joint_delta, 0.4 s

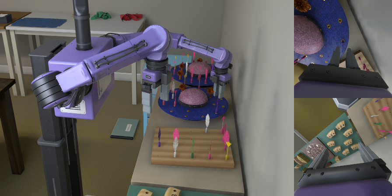R joints 163 65 46 108 73 134 -171, 402 -332 439, 0 0 -100, 39 92 0, 94. L joints 95 42 73 61 -51 -96 -85, 629 342 159, 0 0 -100, 74 -67 0, 22. Torso joints 756. Base. Camera 547 -1324 965, -15 88 -45, 98 17 0

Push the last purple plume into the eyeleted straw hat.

R500500500499500500499500 L572549499676520451666500 B500500500
